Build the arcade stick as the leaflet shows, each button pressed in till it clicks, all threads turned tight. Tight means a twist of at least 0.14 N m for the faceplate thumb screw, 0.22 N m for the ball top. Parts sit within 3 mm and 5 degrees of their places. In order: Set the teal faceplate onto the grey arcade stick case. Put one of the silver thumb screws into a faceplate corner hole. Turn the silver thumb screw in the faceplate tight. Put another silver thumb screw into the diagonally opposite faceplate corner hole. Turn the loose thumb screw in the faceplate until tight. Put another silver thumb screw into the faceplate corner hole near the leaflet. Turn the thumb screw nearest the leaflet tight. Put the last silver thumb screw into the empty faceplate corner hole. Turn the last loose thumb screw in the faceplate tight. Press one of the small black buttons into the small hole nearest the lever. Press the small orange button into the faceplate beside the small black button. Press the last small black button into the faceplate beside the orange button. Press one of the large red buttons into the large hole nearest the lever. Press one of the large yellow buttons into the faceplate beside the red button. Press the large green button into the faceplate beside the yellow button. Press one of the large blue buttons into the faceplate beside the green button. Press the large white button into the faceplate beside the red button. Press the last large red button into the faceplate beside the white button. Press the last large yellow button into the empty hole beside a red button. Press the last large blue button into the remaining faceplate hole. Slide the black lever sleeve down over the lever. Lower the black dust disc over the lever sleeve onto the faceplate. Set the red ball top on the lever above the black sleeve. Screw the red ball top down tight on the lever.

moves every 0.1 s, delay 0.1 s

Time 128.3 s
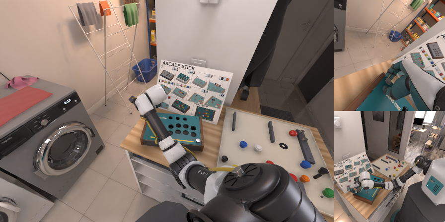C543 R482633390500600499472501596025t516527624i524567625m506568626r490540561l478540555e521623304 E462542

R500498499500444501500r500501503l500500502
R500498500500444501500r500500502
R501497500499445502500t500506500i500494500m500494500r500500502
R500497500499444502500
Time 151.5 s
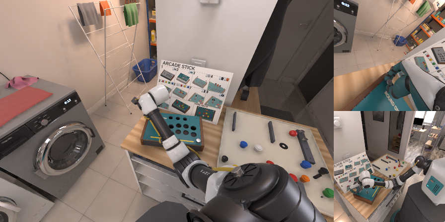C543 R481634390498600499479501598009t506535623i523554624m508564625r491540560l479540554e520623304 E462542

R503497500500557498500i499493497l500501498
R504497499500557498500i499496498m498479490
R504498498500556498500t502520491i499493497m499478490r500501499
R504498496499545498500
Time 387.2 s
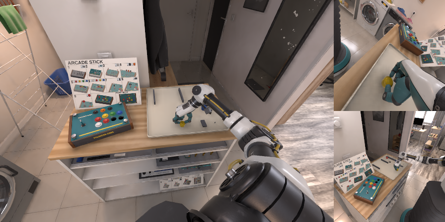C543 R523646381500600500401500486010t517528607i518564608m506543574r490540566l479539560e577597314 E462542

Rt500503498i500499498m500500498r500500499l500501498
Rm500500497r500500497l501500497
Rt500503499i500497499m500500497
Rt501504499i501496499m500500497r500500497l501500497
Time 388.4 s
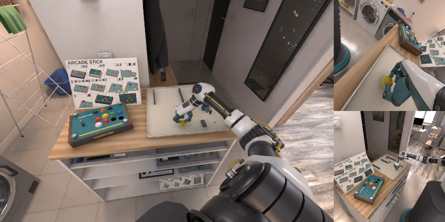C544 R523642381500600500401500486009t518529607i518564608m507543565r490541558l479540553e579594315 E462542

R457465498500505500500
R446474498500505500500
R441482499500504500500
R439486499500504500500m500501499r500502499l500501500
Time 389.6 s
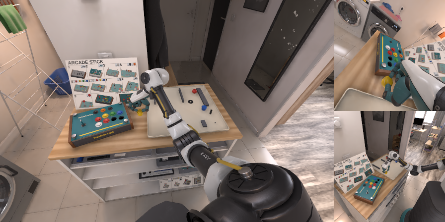C543 R463624381500600499400500502010t518529607i518564608m506545563r490543556l478542551e518609319 E462542

R441500498501504500500
R443502498501504500500
R450505498501504500500
R461509498501504500500
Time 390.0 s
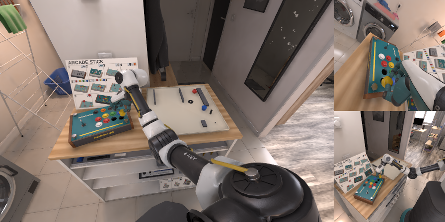C543 R440624381500600499400500507010t518529607i518564608m506545563r490543556l478542551e497603316 E462542

R476509499501504500500
hold
R498500499
hold
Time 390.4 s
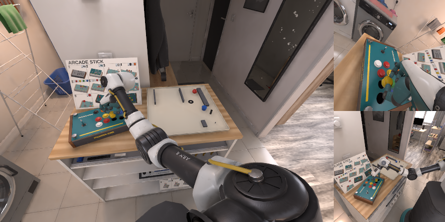C543 R429627381501600499401501512010t518529607i518564608m506545563r490543556l478542551e490599314 E462542

hold
R501507499501500501500
R501516498
R501519498
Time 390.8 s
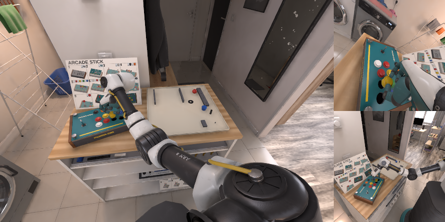C543 R429628381500600500401500512010t518529607i518564608m506545563r490543556l478542551e490600314 E462542

R500513499
hold
R500501498
Rt499506497
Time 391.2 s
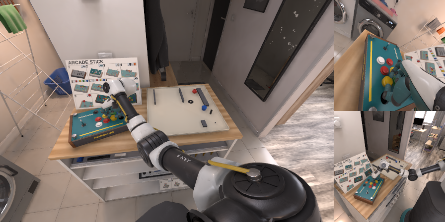C543 R429634381500600500401500512010t518529607i518564608m506545563r490543556l478542551e491602313 E462542

hold
hold
R500501499t500507497i501493497
R500504499
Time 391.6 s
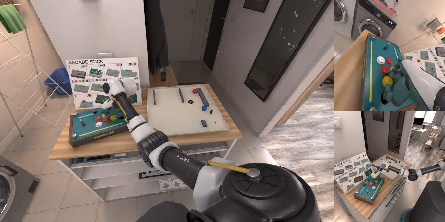C543 R429634381500600500401500512010t517529607i518564608m506545563r490543556l478542551e491602312 E462542

R500507499
R500507499
R500507498
R500508498
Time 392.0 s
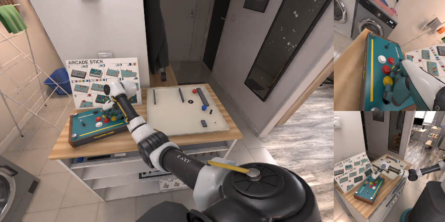C543 R429637381499600500401499512010t517529607i518564608m506545563r490543556l478542551e491602312 E462542

R500511498
R500513499
R500513499
hold
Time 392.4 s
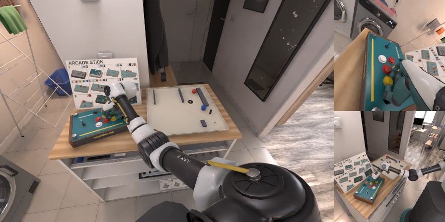C543 R428638382499600501401499512010t517529606i518564607m506545563r490543556l478542551e491603313 E462542

hold
Rt501503499i501496499
Rt500500501i500499500
Rt500498500i500502500
hold
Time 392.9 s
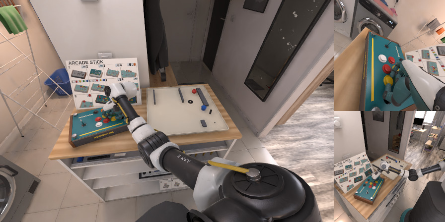C543 R429638382499600501401499512010t517530605i518565606m506545563r490543556l478542551e491603313 E462542

R499502498t499497501i499502501
R500487498499501499500
R510477501499506500500t499497502i499503502
R526474506500512500500m500499502r500499502l500499501
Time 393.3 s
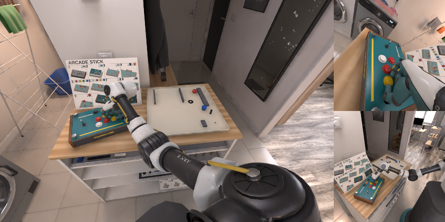C543 R429636381500600500401500513014t517527605i517566606m506545563r490543556l478542551e491602312 E462542

R543482509500516500500t500499501i500501501m500498506r500498504l501498503
R552489511500516500500i500501501m500498507r500496505l501498506
R555493513500514500500m500499507r500498506l500499504
R556496514500513500500m500500506r500499504l500500502
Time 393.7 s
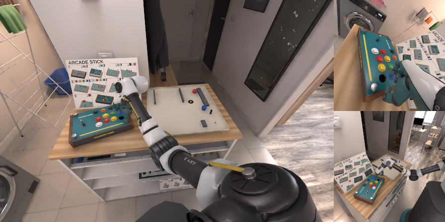C543 R446630385499600500406499533015t516526606i517568607m506543569r490540560l478540555e500609313 E462542

R556496515499511500500l500500502
R556497514499511500500r500500502
R556497514500510499500m500500501r500500502
R556498513500510499500r500500502l501500502
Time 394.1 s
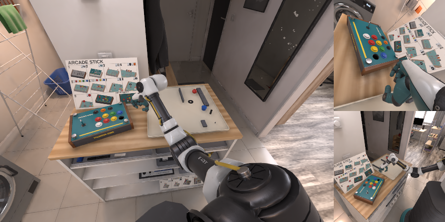C543 R468629391499600500412499547015t516526606i517568607m506543573r490540564l478540558e518613315 E462542

R555498514500510500500r500500502
R556499514500510500500
R556499514500510500500l500499501
R556499514500510500500
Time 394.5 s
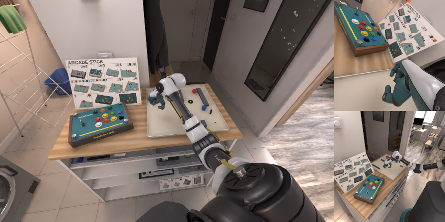C543 R490629397500600500419500559015t516526606i517568608m506543574r490540566l479540559e539612318 E462542

R556499514500510500500
R556500513500509500500
R556501513500509500500
R556501514500510500500
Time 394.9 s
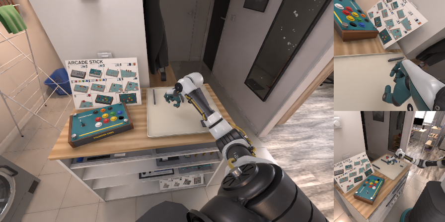C543 R512630403499600500428500569015t516526606i517568608m506543574r490540566l478539560e560605318 E462542

R555501514500510500500
R555502514500510500500
R555503514500511500500
R556504514501511500500
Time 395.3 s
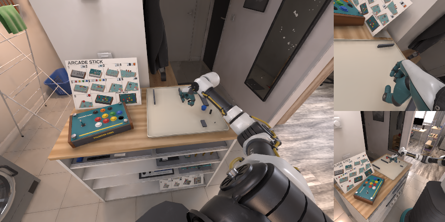C543 R533631409499600499438500578015t516526606i517568608m506543574r490540566l478539560e576594317 E462542

R555505513501512499500
R553508513500512499500
R545511511500513500500
R533513508500512500500
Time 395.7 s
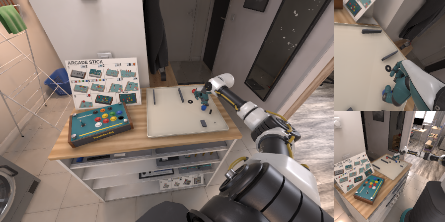C543 R555635415499600500451500587015t516526606i517568608m506543574r490540566l478539560e584586315 E462542

R520511503500509499500
R508506500
hold
hold
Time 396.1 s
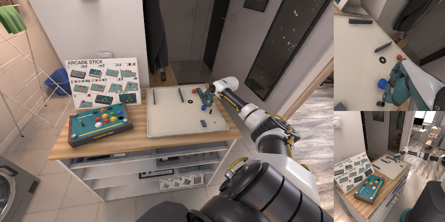C544 R562639417499600500460500592015t516526606i517568608m506543574r490540566l478539560e584586315 E462542

hold
hold
R499508498
R499517497501500500500
R498519497
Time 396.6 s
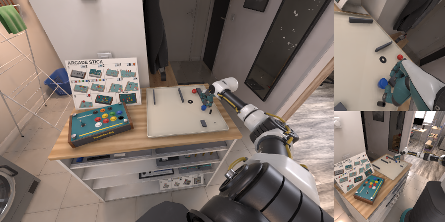C543 R562641417500600500460500592015t516526606i517568608m506543574r490540566l478539560e584587315 E462542

R499513498
R499506498
hold
hold
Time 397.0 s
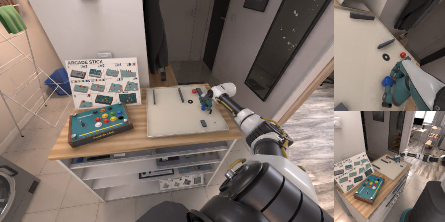C544 R562646416500600500460499592015t516526606i517568608m506543574r490540566l478539560e582591314 E462542

Rt501505500i500495500
hold
hold
Rt500501500i500495500
Rt500499499i500498499
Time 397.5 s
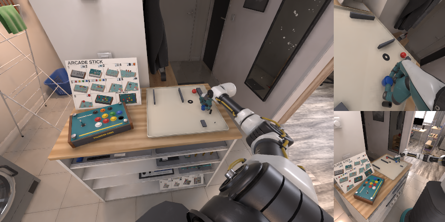C543 R562646416500600500460499592009t517529607i517565608m506543574r490540566l478539560e582591314 E462542

Rt500501498i501496498m500500498r500501498l501501498
Rt500502498m500500497r500500497
Rt501505499i501496499m500500497l501500497
Rm500500497r500500497l500500497
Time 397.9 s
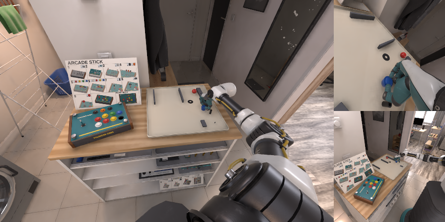C543 R562646416500600500460499592009t517528606i518563607m507543572r490540565l479540558e582591314 E462542

Rt501505498i501495498m500500497r500500497
Rt501506498i501494498m500500497r500500497l500500498
Rm500500497r500500497l501501498
R499490499
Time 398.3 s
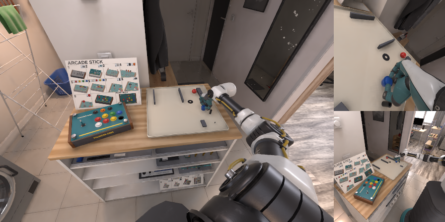C543 R562646416500600500460499592009t518529607i518563608m507543568r490540561l479540555e582591314 E462542

R499474499500499500500m500500497r500501497l500501498
R491461497500495500500
R476459492500488500500t500506497m500500497l500500498
R460467487500484500500
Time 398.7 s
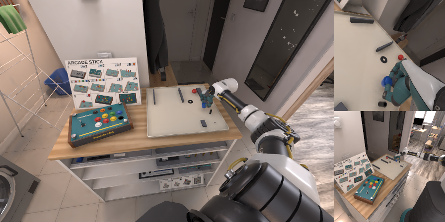C544 R561638416500600500458500591009t518529607i518563608m507543565r490540558l479541553e585586314 E462542

R450475485500484500500m500501498r500501499l500501498
R445483484500485500500
R443487484500486500500
R442489484500487500500m500501500r499501499
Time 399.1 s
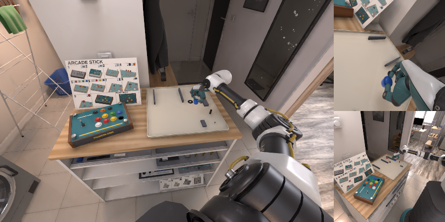C543 R544629411500600501440500580009t518529607i518563608m507544563r490541557l478541551e584585316 E462542

R442491484500489500500
R443492484500489500500
R442493484500489500500
R442493484500489500500
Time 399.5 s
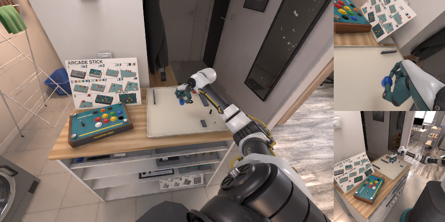C543 R521625405500600501428500569010t518529607i518563608m507545563r490542556l478542551e571597318 E462542

R442495484499489500500
R443495484499489500500
R443496484500489500500
R443496484500490500500
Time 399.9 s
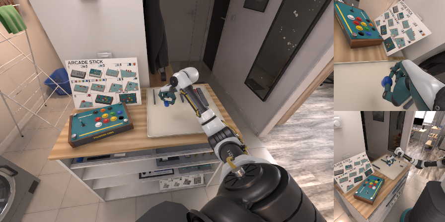C543 R499624400500600500418500558010t518529607i518563608m507545563r490542556l478542551e551606321 E462542

R443497483500490500500
R443497483500489500500
R442498483501489500500
R443498484501489500500
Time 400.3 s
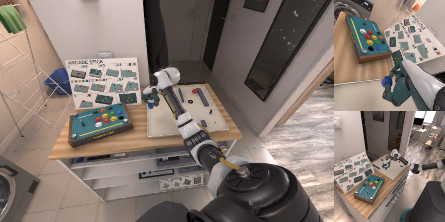C543 R477623394500600500411500545010t518529607i518563608m507545563r490542556l478542551e528610320 E462542

R444499484500489500500
R444501484500488500500
R444503484500487500500
R451505485501486500500
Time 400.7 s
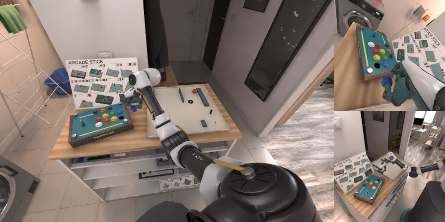C543 R454624388500600500405500531010t518529607i518563608m507545563r490542556l478542551e508608317 E462542

R463507488501486500500
R478506492500490501500
R490503496500495501500
hold
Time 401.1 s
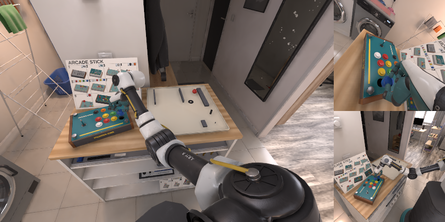C543 R439627384500600500401500514010t518529607i518563608m507545563r490542556l478542551e497603316 E462542

hold
hold
R500507497
R500516496
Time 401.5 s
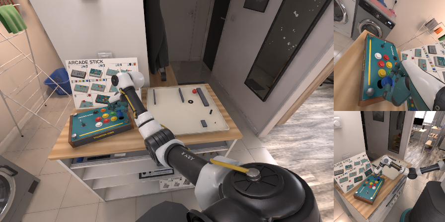C543 R438627384500600500401500513010t518529607i518563608m507545563r490542556l478542551e496603316 E462542

R500519497
R500513498500500500500
R500506498
hold
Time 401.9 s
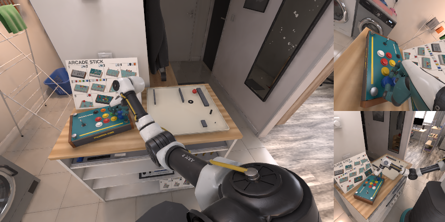C543 R438633383500600500401500513010t518529607i518563608m507545563r490542556l478542551e497605314 E462542

hold
hold
R500501499t500507497i501492496r500501500
R500504499
R500507499
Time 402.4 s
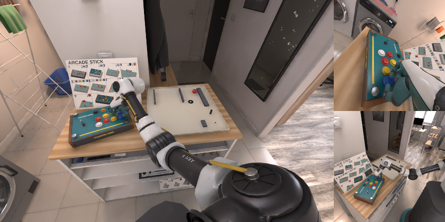C543 R438634383500600500401500513010t518529607i518563608m507545563r490542556l478542551e497605314 E462542

R500507499
R500507499
R500507498
R500510498
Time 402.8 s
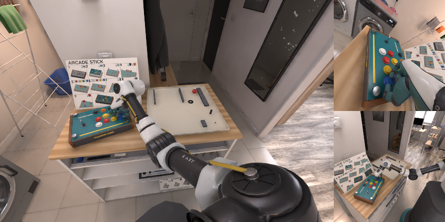C543 R438637384499600500401499513010t518529607i518563608m507545563r490543556l478542551e497606314 E462542

R500513498
hold
R499512499
hold
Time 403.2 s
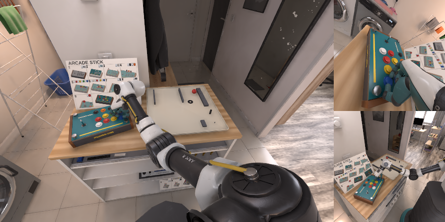C543 R438638384499600501401499513010t518529606i518564607m507545563r490543556l478542551e497606315 E462542

hold
Rt500505498i501494498
Rt500502500i500498500
Rt500499500i500501500
Rt500497501i500502501
Ri500502501
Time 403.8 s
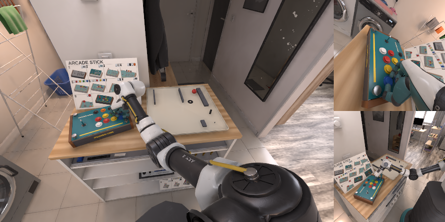C543 R438638384499600501401499513011t518529605i518564606m507545563r490543556l478542551e497606315 E462542

Rt499498501
R499507497t498500502i499502502m500499511r500497510l501497509
R500495497499501499500t499503501i500499501m500499510r500498509l501498508
R501482498499503499500t499506500i500497500m500499505r500499504l501499504
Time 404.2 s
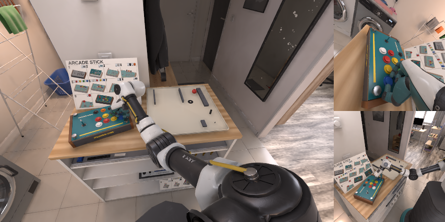C543 R438638384499600501401499513011t518528605i518564606m507544568r490541561l479539555e497606315 E462542

R505478499500509499500t500505499m500500497r500500497l500501498
R511480500500515500500m500500497r500500497
R520489500500519500500t500497501i499503502m500499503r500500502l500500502
R527491503500520500500r500501504l500500503
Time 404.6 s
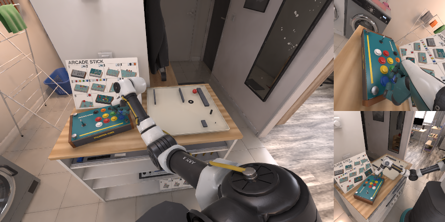C543 R441632384499600500404499527004t518533605i518561606m507544569r490540561l479540555e499607313 E462542

R534494505500521499500
R538494506500521499500t500499501m500501502r500500502l500500502
R542495506500520500500
R545496506500520500500r500499501
